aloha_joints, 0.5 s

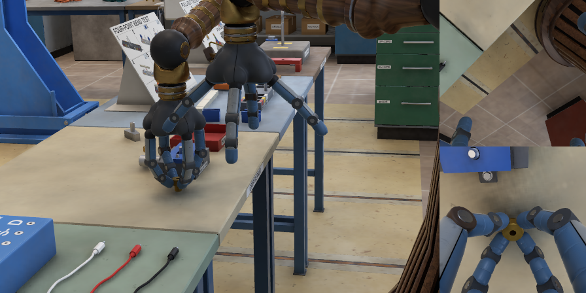R joints -1 44 -90 63 48 -71 -60, 543 161 831, 0 0 -100, -66 75 0, 21, tips 0 -20 178, 21 0 179, 0 20 179, -20 0 178. L joints -69 -43 47 129 30 -96 123, 366 307 971, 0 0 -100, 0 -100 0, 195, tips 0 110 179, 146 0 157, 0 -110 179, -146 0 157. Torso joints 618. Base. Camera 107 1605 1352, 22 -93 -29, -98 -22 -4
[-1.197, -0.745, 0.827, 2.250, 0.524, -1.675, 2.154, 1.00, 0.000, 0.110, 0.179, 0.146, 0.000, 0.157, 0.000, -0.110, 0.179, -0.146, 0.000, 0.157, -0.023, 0.775, -1.573, 1.099, 0.833, -1.240, -1.044, 0.11, 0.000, -0.020, 0.178, 0.021, 0.000, 0.179, 0.000, 0.020, 0.179, -0.020, 0.000, 0.178, 0.618, 0.000, 0.000, 0.000]

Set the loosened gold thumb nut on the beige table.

[-1.197, -0.745, 0.827, 2.249, 0.525, -1.674, 2.153, 1.00, 0.000, 0.110, 0.179, 0.145, 0.000, 0.158, 0.000, -0.110, 0.179, -0.145, 0.000, 0.158, -0.028, 0.770, -1.567, 1.088, 0.830, -1.234, -1.049, 0.03, 0.000, -0.010, 0.173, 0.004, 0.001, 0.170, -0.001, 0.004, 0.171, -0.006, -0.001, 0.170, 0.618, 0.000, 0.000, 0.000]
